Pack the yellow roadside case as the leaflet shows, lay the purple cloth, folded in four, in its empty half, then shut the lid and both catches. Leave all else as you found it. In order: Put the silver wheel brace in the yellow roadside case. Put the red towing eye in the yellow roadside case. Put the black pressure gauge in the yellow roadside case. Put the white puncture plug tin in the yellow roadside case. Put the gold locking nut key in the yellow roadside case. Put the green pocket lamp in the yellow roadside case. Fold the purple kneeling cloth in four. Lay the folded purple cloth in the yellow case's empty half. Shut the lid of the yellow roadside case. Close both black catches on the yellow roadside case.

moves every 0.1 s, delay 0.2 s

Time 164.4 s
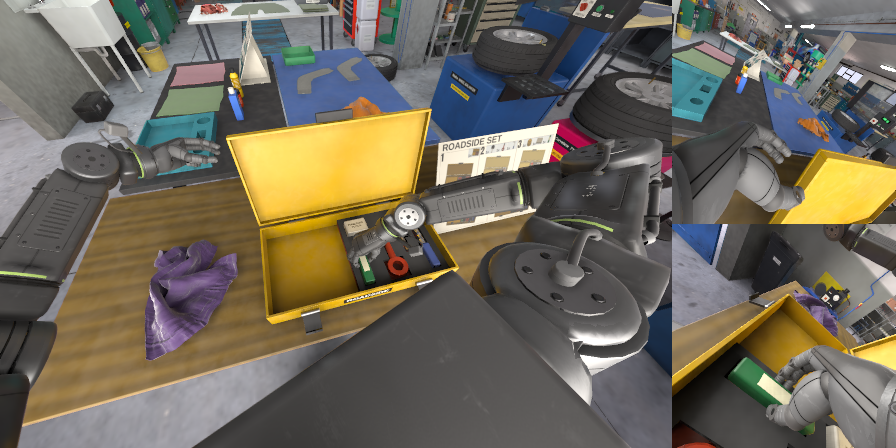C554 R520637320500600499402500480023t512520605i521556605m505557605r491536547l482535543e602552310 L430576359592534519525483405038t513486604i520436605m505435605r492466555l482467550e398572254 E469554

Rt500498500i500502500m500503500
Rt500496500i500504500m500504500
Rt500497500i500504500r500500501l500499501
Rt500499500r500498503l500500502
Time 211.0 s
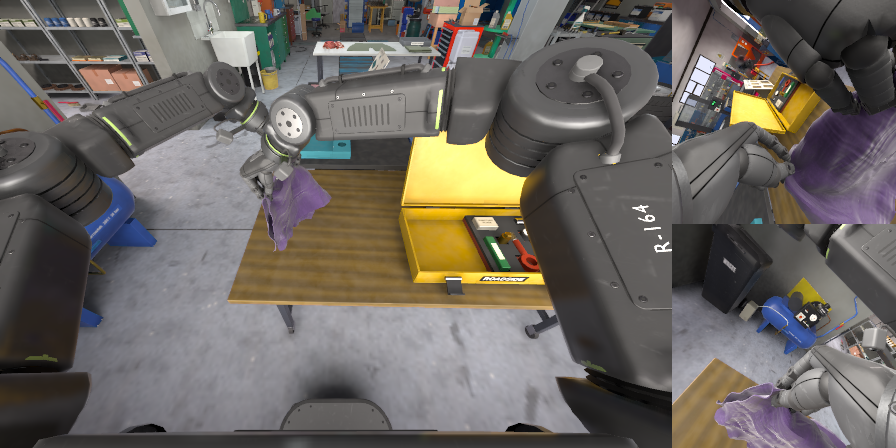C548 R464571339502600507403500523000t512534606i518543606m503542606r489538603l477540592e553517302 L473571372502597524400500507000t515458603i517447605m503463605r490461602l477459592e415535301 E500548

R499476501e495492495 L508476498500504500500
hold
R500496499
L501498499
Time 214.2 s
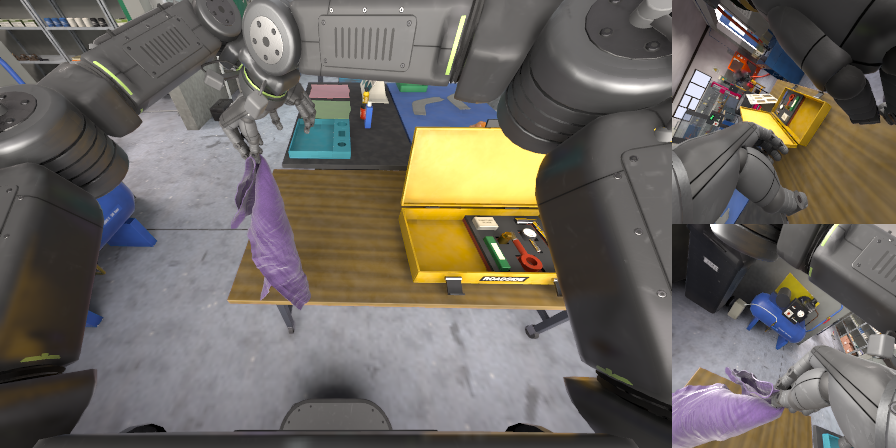C548 R463551341502600506405500531000t512534606i518544606m503542606r489538603l477540592e550509298 L477551372504597523401500516048t512491605i518430605m503430605r490430602l477428592e425526302 E500548

R540482503496520509500e540485488 L460500500497482492500t500496500i500505500m500505500r500505500l500504500
R551477505495525512500e549481481 L451502497497477489500t500496500m500505500r500505500l500504500
R557475506494528514500e553480476 L449505491497474486500t500496500i500504500m500505500r500506500l500504500
R558475508494530516500 L457510481498472485500t500496500i500504500m500505500r500506500l500504500
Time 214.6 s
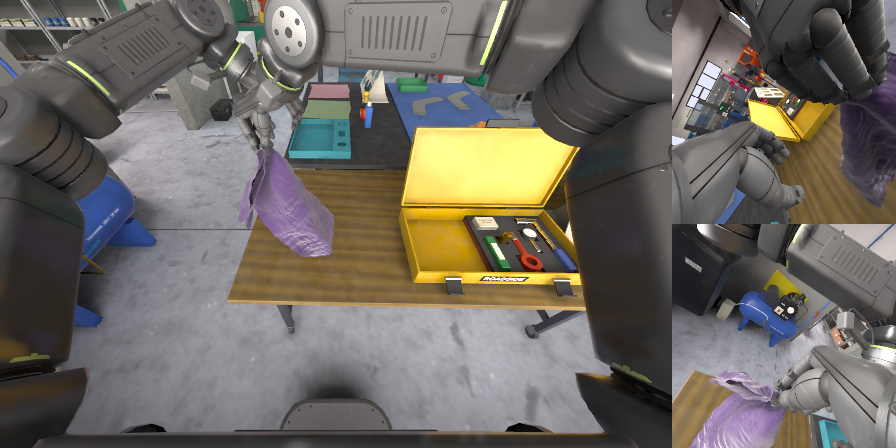C548 R470547342496600504410495543000t512534606i518544606m503542606r489538603l477540592e559506296 L470551373506597522400505504034t513484605i518437605m503437605r490437603l477434592e419526300 E500548

R556477510495531517500 L468516470499471484500t500495500i500504500m500505500r500506500l500504500
R552479512497531519500 L482522459500471484500t500495500i500504500m500505500r500506500l500504500e439513443
R548482514499530520500 L492526450501471483500t500495500i500504500m500505500r500506500l500505500
R545484516500530520500 L500529444502471482500t500495500i500504500m500505500r500506500l500505500
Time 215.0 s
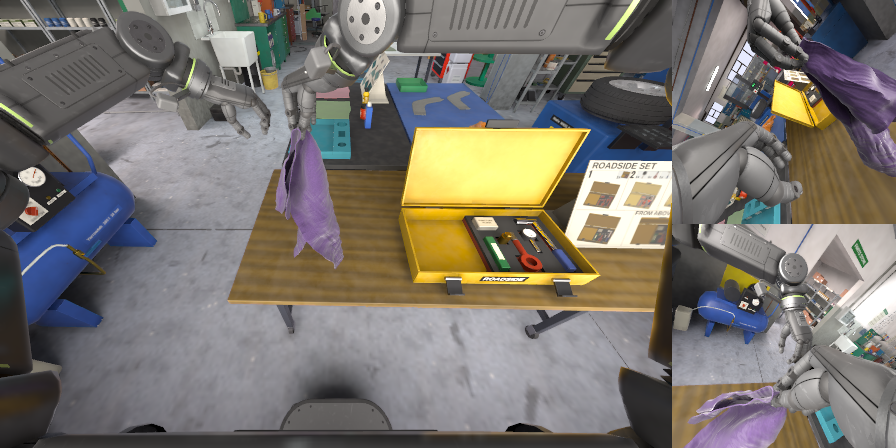C548 R487540345480598502430484570000t512534606i518544606m503542606r489538603l477540592e576499287 L455554369515596523406521474024t513480605i518442605m503444605r490444603l477439592e398531288 E500548

R542486517501529520500e519486472 L504530441502472482500t500495500i500504500m500505500r500506500l500506500
R538488516501527519500e516491478 L506528444502474483500t500495500i500504500m500505500r500506499l500506500
R534490515501525518500e516498485 L507524449502478484500t500495500i500504500m500505500r500506499l500506500
R527492512501520514500e514502491 L507518460502483487500t500495500i500504500m500505500l500506500
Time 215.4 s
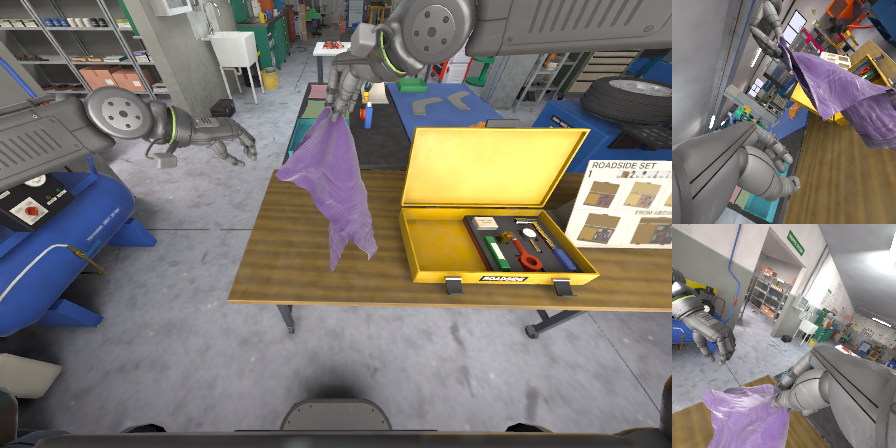C548 R501534351461591512463473589000t512534606i518543606m503542606r489538603l477540592e586495277 L453563354522592532425537445012t513474605i518447605m503450605r490451603l476446592e381534268 E500548

R520493509501515511500e510504496 L506513471501488490500t500495500i500505500m500505500l501506500
L504507483501493494500t500494500i500505500m500504500l501505500
L502503492500496497500i500505500
Lt500498499
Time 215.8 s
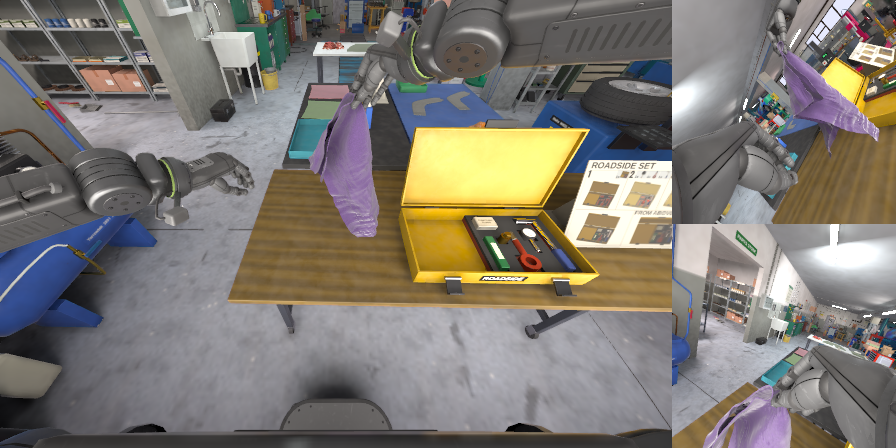C548 R510531356450583524490468594000t512534606i518543606m503542606r489538603l477540592e591494273 L454570340529587539445549432001t513468605i518452605m503456606r490457602l476453592e375540255 E500548

Lt500493498i500503499m500502499
Lt501489496i499505498m500503498
Lt501487495i499506497m500503498
Lt500496499i500502499m500501500
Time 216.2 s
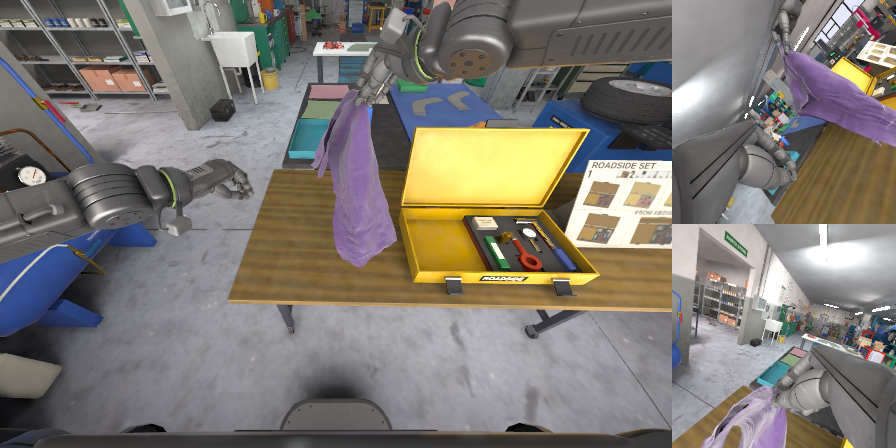C548 R511531356449582526494467594000t512534606i518544606m503542606r489538603l477540592e591495273 L455571338530587540449550430000t513465605i518456606m503458606r490457602l477456592e375541254 E500548

Li500503499m500501500
Lt501496499
Lt501496499i500503499
Lt501497499
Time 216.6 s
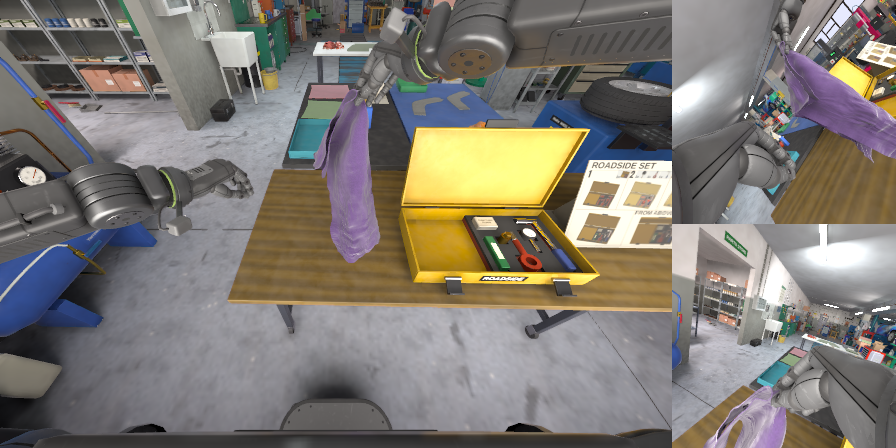C548 R511531356449582526494467594000t512534606i518543606m503542606r489538603l477540592e591495273 L455571338530587540449550430000t512463605i518455605m503458606r490457602l477456592e375541254 E500548

hold
hold
hold
hold
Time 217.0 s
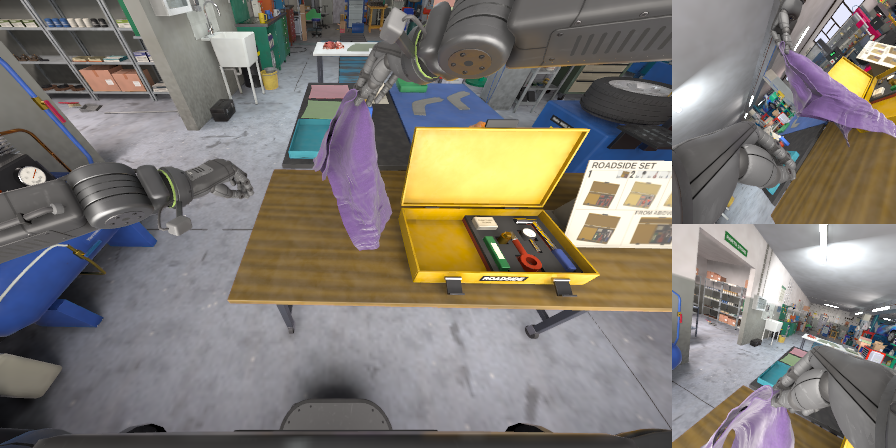C548 R511531356449582526494467594000t512534606i518543606m503542606r489538603l477540592e591495273 L455571338530587540449550430000t513463605i518455605m503458606r490457602l477456592e375541254 E500548

hold
hold
hold
hold
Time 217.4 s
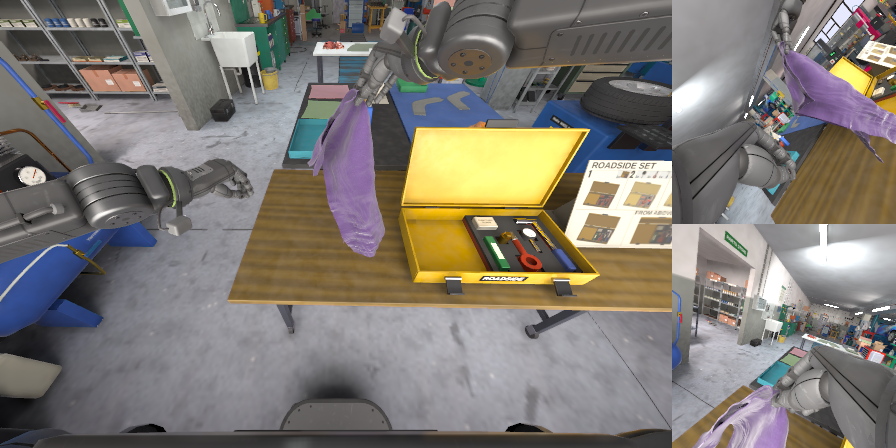C548 R511531356449582526494467594000t512534606i518543606m503542606r489538603l477540592e591495273 L455571338530587540449550430000t513463605i518455605m503459606r490457602l477456592e375541254 E500548

hold
hold
hold
hold
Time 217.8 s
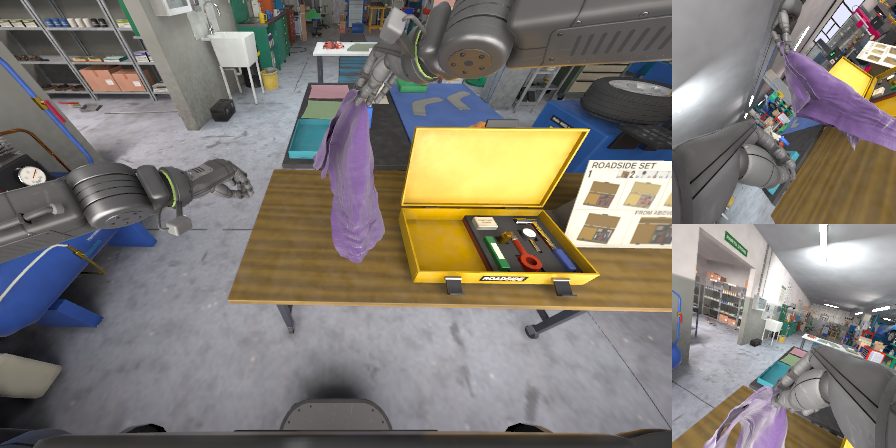C548 R511531356449582526494467594000t512534606i518543606m503542606r489538603l477540592e591495273 L455571338530587540449550430000t513463605i518455605m503459606r490457602l477456592e375541254 E500548

hold
hold
hold
hold
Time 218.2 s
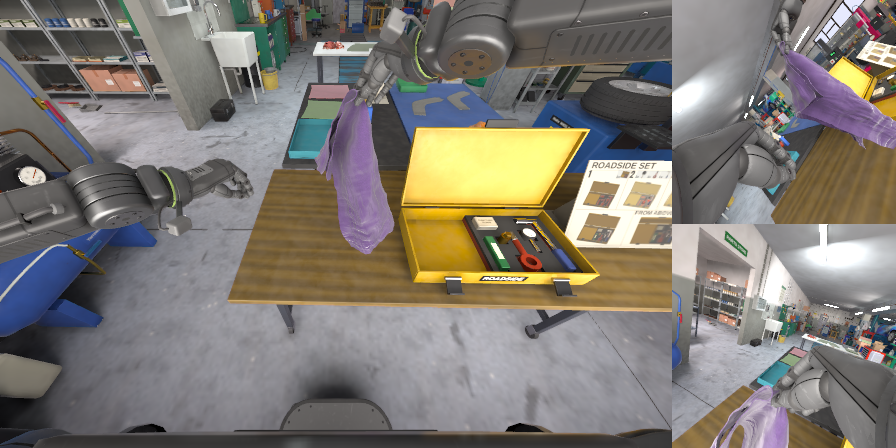C548 R511531356449582526494467594000t512534606i518543606m503542606r489538603l477540592e591495273 L455571338530587540449550430000t513463605i518455605m503459606r490457602l477456592e375541254 E500548

hold
hold
hold
hold
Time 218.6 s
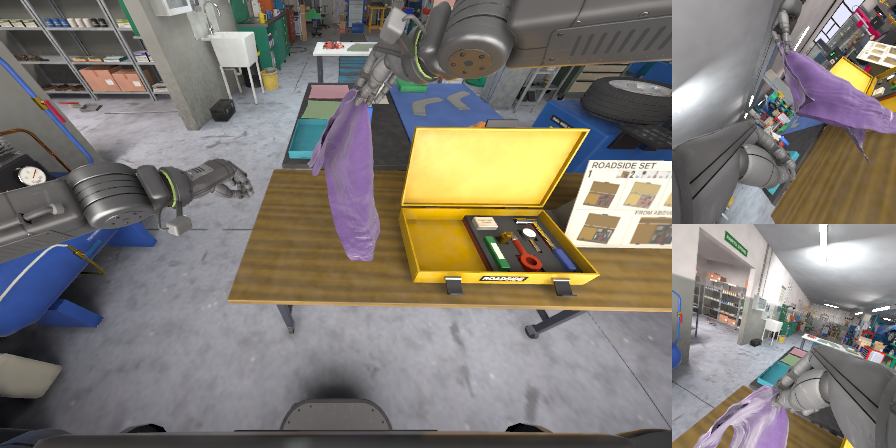C548 R511531356449582526494467594000t512534606i518543606m503542606r489538603l477540592e591495273 L455571338530587540449550430000t513463605i518455605m503459606r490457602l477456592e375541254 E500548

hold
hold
hold
hold
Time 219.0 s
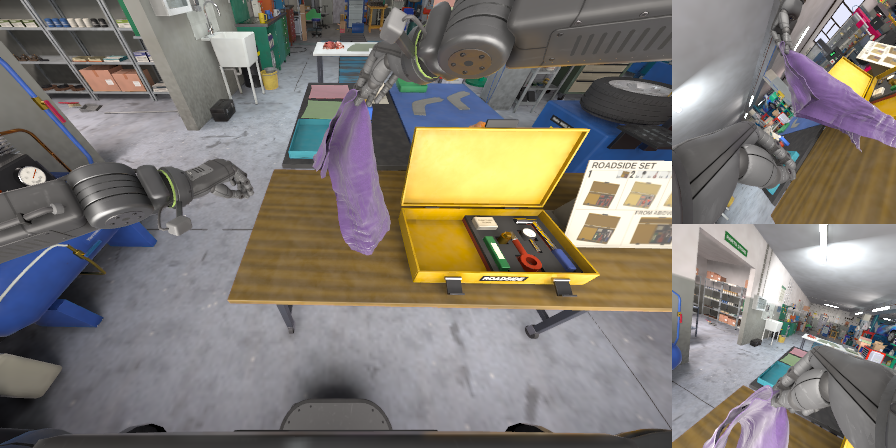C548 R511531356449582526494467594000t512534606i518543606m503542606r489538603l477540592e591495273 L455571338530587540449550430000t513463605i518455605m503459606r490457602l477456592e375541254 E500548

hold
hold
hold
hold
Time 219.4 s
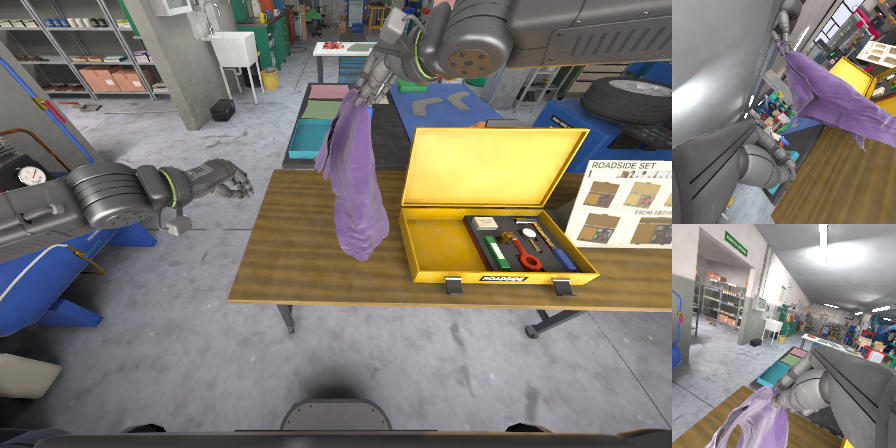C548 R511531356449582526494467594000t512534606i518543606m503542606r489538603l477540592e591495273 L455571338530587540449550430000t513463605i518455605m503459606r490457602l477456592e375541254 E500548

hold
hold
hold
hold
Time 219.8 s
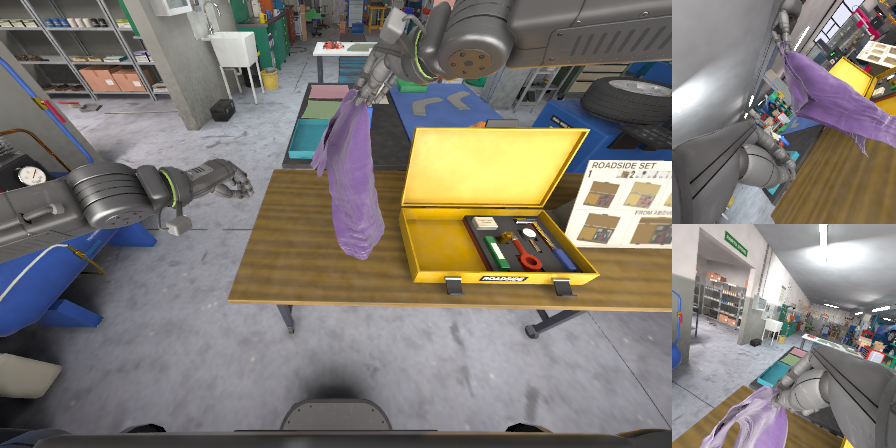C548 R511531356449582526494467594000t512534606i518543606m503542606r489538603l477540592e591495273 L455571338530587540449550430000t513463605i518455605m503459606r490457602l477456592e375541254 E500548

hold
hold
hold
hold
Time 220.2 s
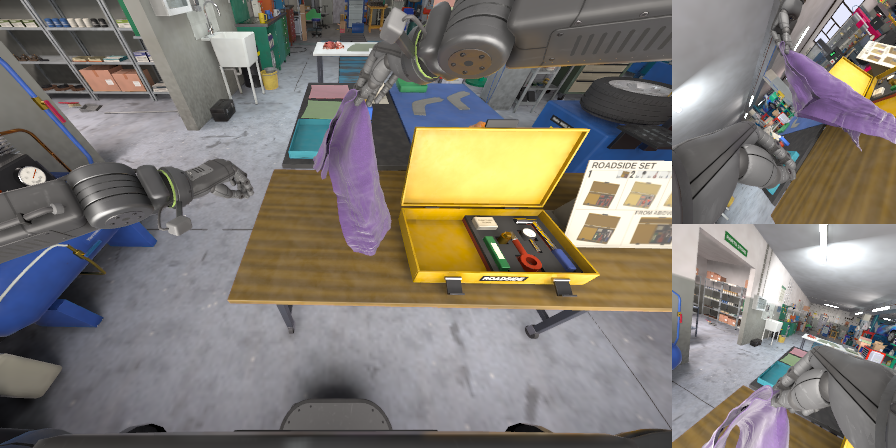C548 R511531356449582526494467594000t512534606i518543606m503542606r489538603l477540592e591495273 L455571338530587540449550430000t513463605i518455605m503459606r490457602l477456592e375541254 E500548

hold
hold
hold
hold
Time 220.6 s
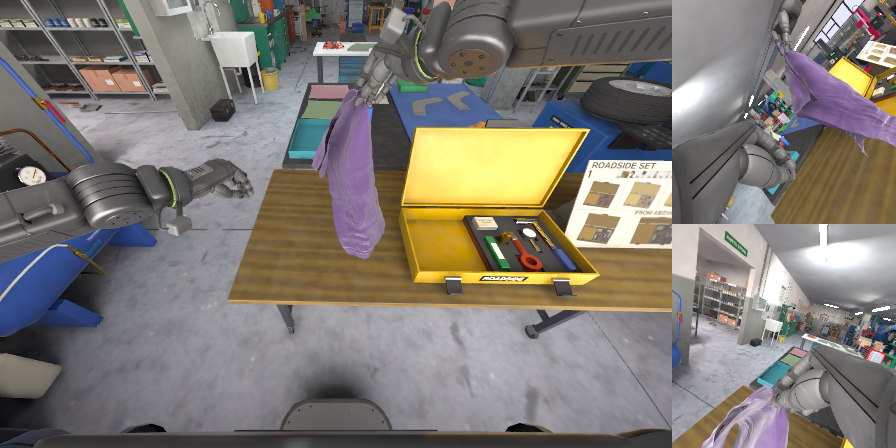C548 R511531356449582526494467594000t512534606i518543606m503542606r489538603l477540592e591495273 L455571338530587540449550430000t513463605i518455605m503459606r490457602l477456592e375541254 E500548

hold
hold
hold
hold
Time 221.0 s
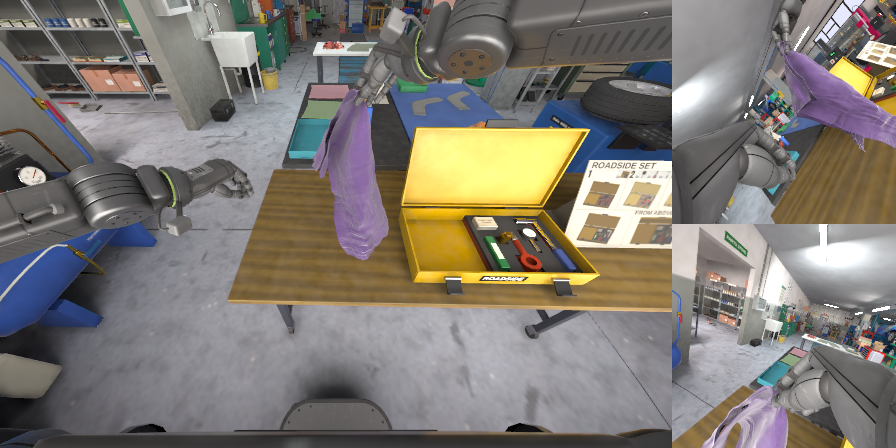C548 R511531356449582526494467594000t512534606i518543606m503542606r489538603l477540592e591495273 L455571338530587540449550430000t513463605i518455605m503459606r490457602l477456592e375541254 E500548

hold
hold
hold
hold
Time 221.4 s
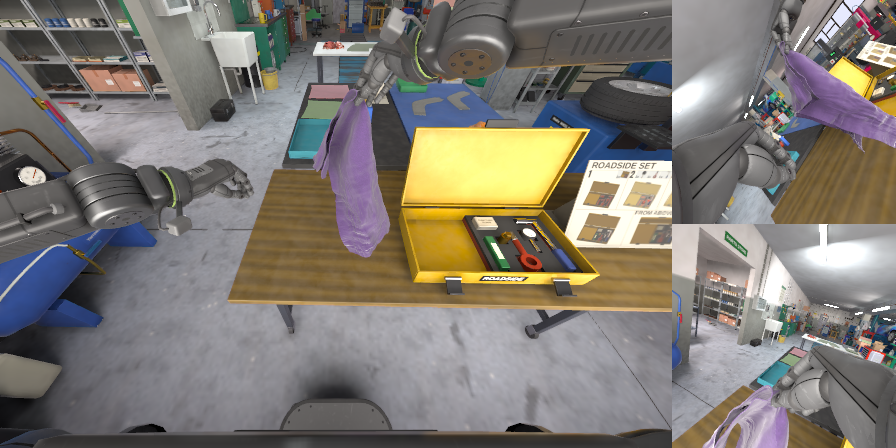C548 R511531356449582526494467594000t512534606i518543606m503542606r489538603l477540592e591495273 L455571338530587540449550430000t513463605i518455605m503459606r490457602l477456592e375541254 E500548

hold
hold
hold
hold
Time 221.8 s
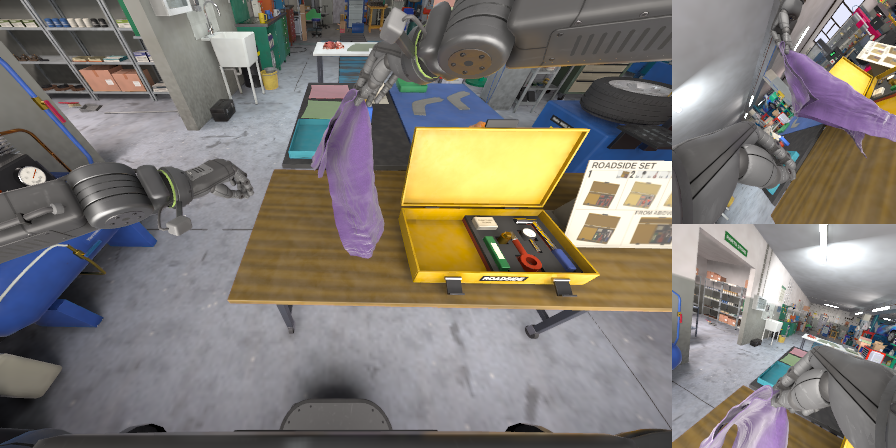C548 R511531356449582526494467594000t512534606i518543606m503542606r489538603l477540592e591495273 L455571338530587540449550430000t513463605i518455605m503459606r490457602l477456592e375541254 E500548

hold
hold
hold
hold
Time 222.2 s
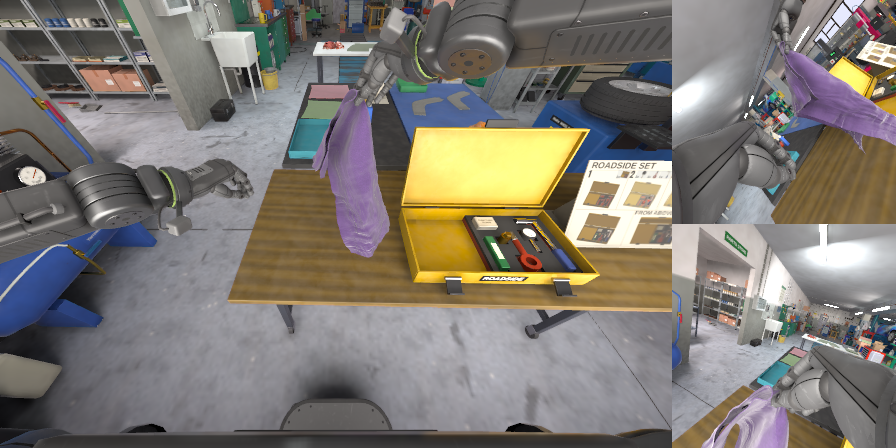C548 R511531356449582526494467594000t512534606i518543606m503542606r489538603l477540592e591495273 L455571338530587540449550430000t513463605i518455605m503459606r490457602l477456592e375541254 E500548

hold
hold
hold
hold
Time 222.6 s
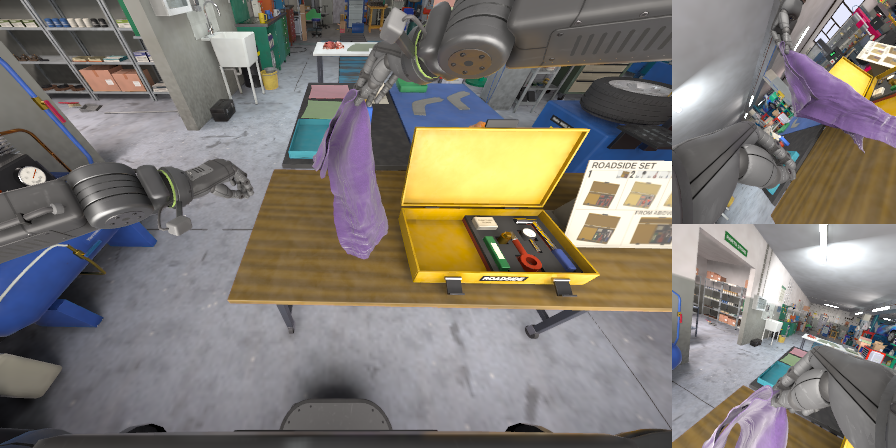C548 R511531356449582526494467594000t512534606i518543606m503542606r489538603l477540592e591495273 L455571338530587540449550430000t513463605i518455605m503459606r490457602l477456592e375541254 E500548

hold
hold
hold
hold
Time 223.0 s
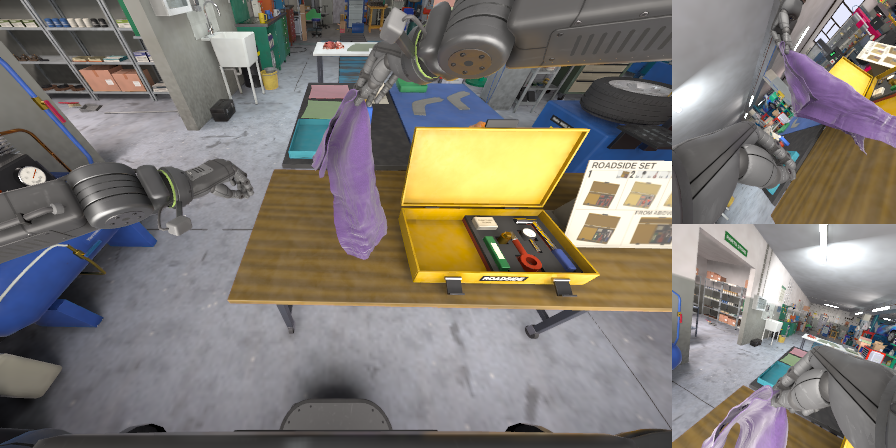C548 R511531356449582526494467594000t512534606i518543606m503542606r489538603l477540592e591495273 L455571338530587540449550430000t513463605i518455605m503459606r490457602l477456592e375541254 E500548

hold
hold
hold
hold
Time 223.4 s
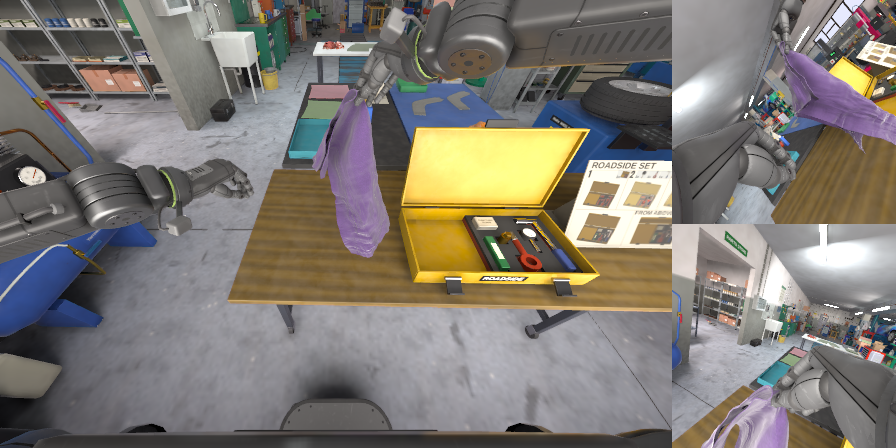C548 R511531356449582526494467594000t512534606i518543606m503542606r489538603l477540592e591495273 L455571338530587540449550430000t513463605i518455605m503459606r490457602l477456592e375541254 E500548

hold
hold
hold
hold
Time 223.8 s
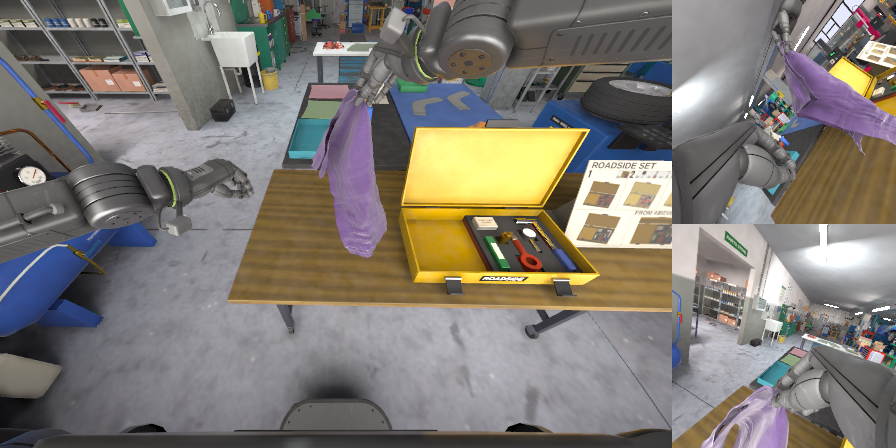C548 R511531356449582526494467594000t512534606i518543606m503542606r489538603l477540592e591495273 L455571338530587540449550430000t513463605i518455605m503459606r490457602l477456592e375541254 E500548

hold
hold
hold
hold
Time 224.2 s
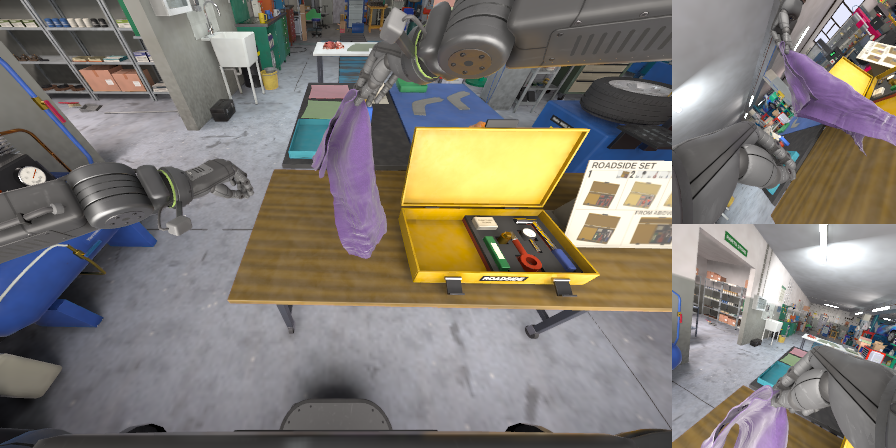C548 R511531356449582526494467594000t512534606i518543606m503542606r489538603l477540592e591495273 L455571338530587540449550430000t513463605i518455605m503459606r490457602l477456592e375541254 E500548

hold
hold
hold
hold
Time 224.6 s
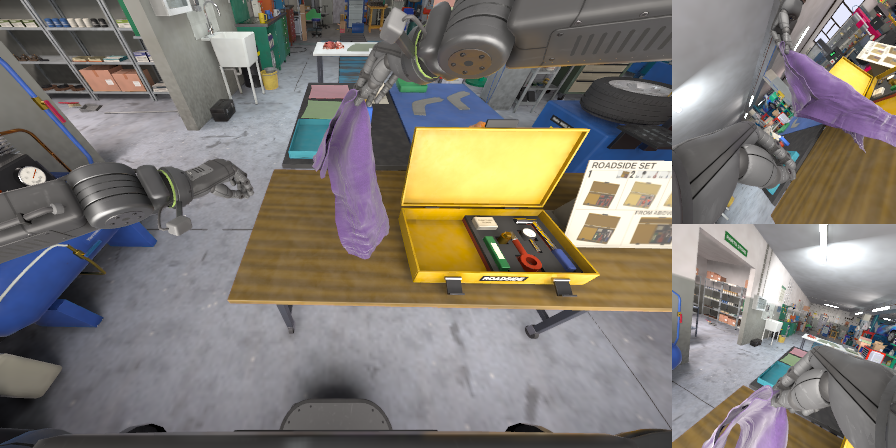C548 R511531356449582526494467594000t512534606i518543606m503542606r489538603l477540592e591495273 L455571338530587540449550430000t513463605i518455605m503459606r490457602l477456592e375541254 E500548

hold
hold
hold
hold
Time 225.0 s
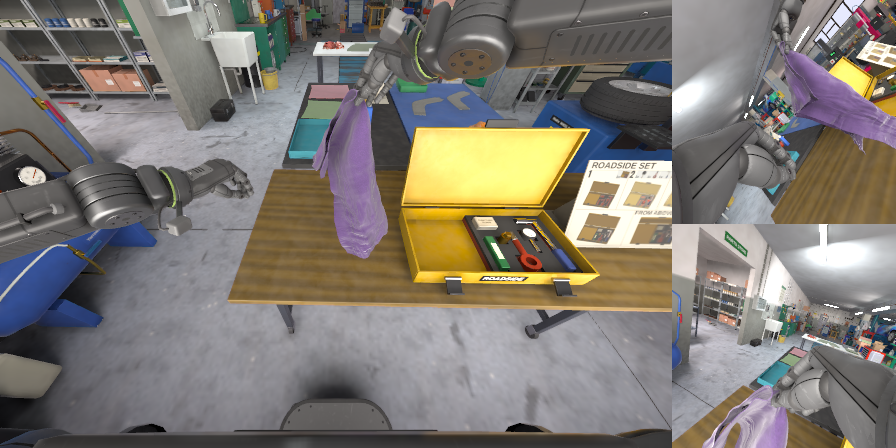C548 R511531356449582526494467594000t512534606i518543606m503542606r489538603l477540592e591495273 L455571338530587540449550430000t513463605i518455605m503459606r490457602l477456592e375541254 E500548

hold
hold
hold
hold
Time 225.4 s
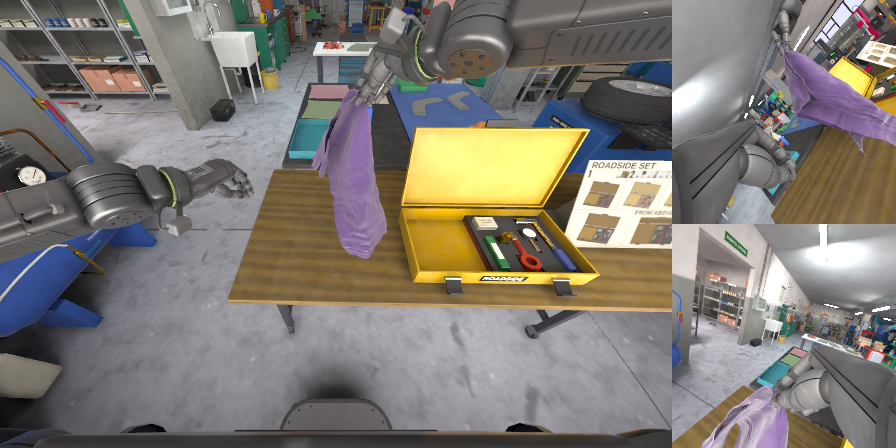C548 R511531356449582526494467594000t512534606i518543606m503542606r489538603l477540592e591495273 L455571338530587540449550430000t513463605i518455605m503459606r490457602l477456592e375541254 E500548

hold
hold
hold
hold
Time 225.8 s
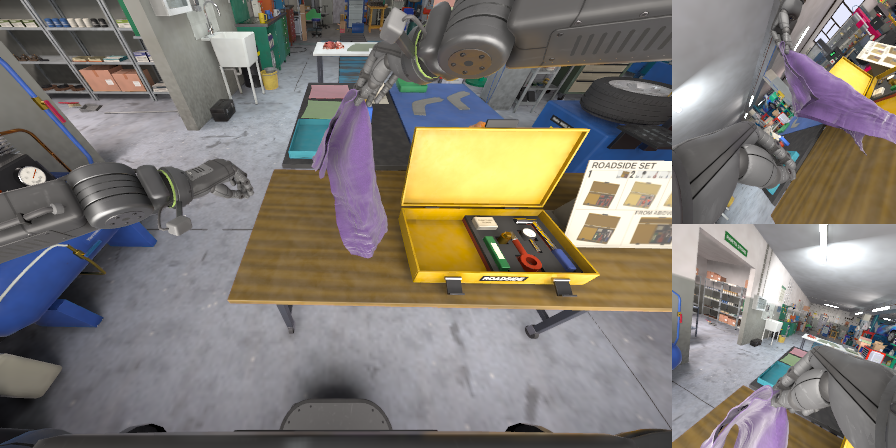C548 R511531356449582526494467594000t512534606i518543606m503542606r489538603l477540592e591495273 L455571338530587540449550430000t513463605i518455605m503459606r490457602l477456592e375541254 E500548

hold
hold
hold
hold
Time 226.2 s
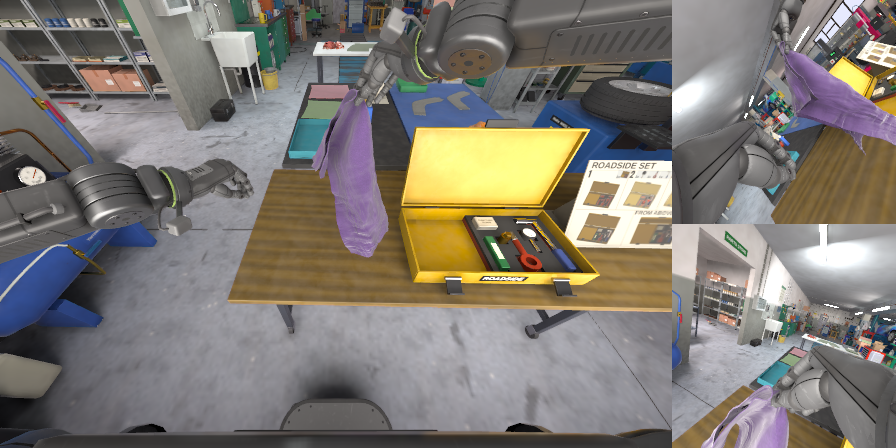C548 R511531356449582526494467594000t512534606i518543606m503542606r489538603l477540592e591495273 L455571338530587540449550430000t513463605i518455605m503459606r490457602l477456592e375541254 E500548

hold
R501494499 L504502499497500498500t500498499i499501500m500499500r500499501l499499500
R501489499e502503502 L509505500494500495500t500508501i500492501m500490501r499490502l497490501
R501484499e503505503 L516510501488500490500t500522501i500485501m500477502r499478501l498480501
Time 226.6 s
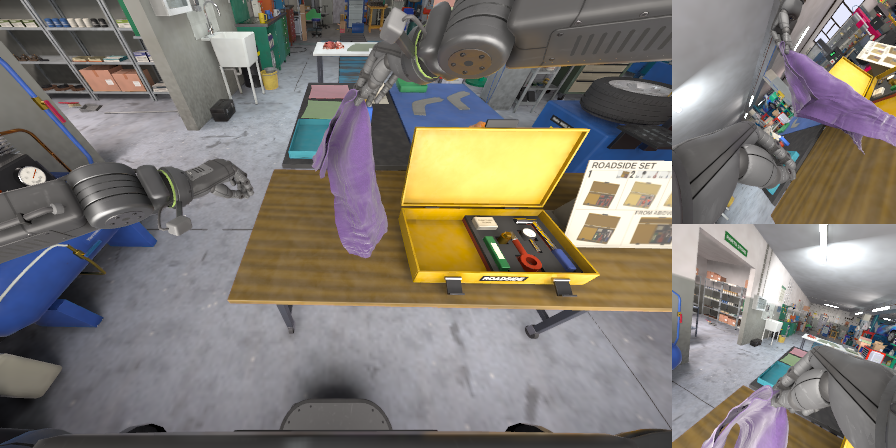C548 R511531356449582526494467594000t512534606i518543606m503542606r489538603l477540592e591495273 L455571338530587540449550430000t513463605i518455605m503459606r490457602l477456592e375541254 E500548

R502483499e504505503 L523514502483500485500t500527500i500478500m500477500r500476500l500477500
R502482499e502503502 L529518504478500481500t500521499i500481499m501486499l501484499
R501482498 L533521504475500478500m501490498r501491499l501490499
R501481498 L535523504474501477500m500494499l502495499
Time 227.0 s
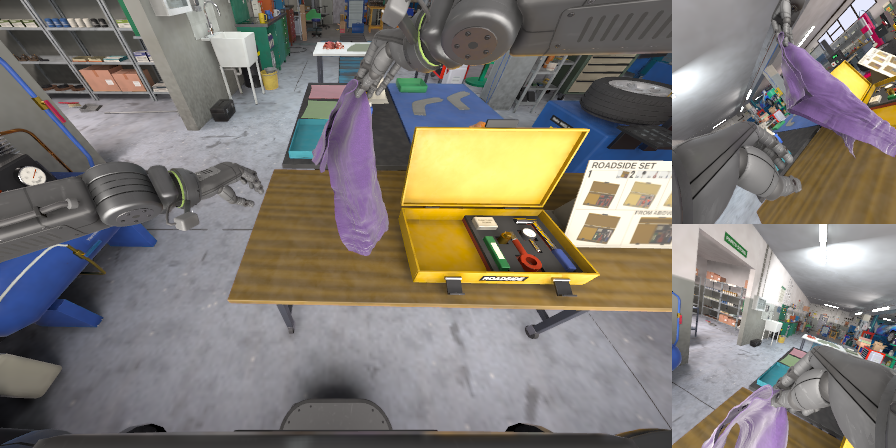C548 R511527356449582526494467594000t512534606i518543606m503542606r489538603l477540592e592495273 L459574339538587531453546425029t513481606i518441607m503439607r489438603l475438593e376540258 E500548

R501481498 L535524504473501476500
R501481498 L535525504474500475500
R501481498 L536526504474500474500l500499500
R500482499 L537526504475500473500
